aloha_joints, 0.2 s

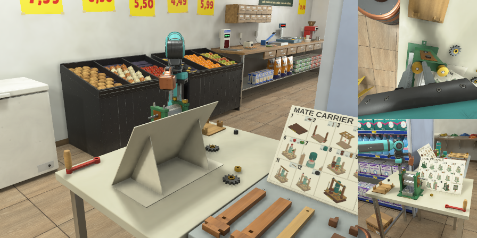R joints 25 -1 93 0 88 22, 591 -249 1036, 0 0 -100, 73 68 0, 25. Base. Camera 1889 -863 1401, -85 42 -31, 44 90 0
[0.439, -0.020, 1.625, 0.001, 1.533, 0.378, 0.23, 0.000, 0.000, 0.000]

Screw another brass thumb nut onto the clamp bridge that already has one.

[0.438, -0.020, 1.626, 0.001, 1.533, 1.043, 0.00, 0.000, 0.000, 0.000]
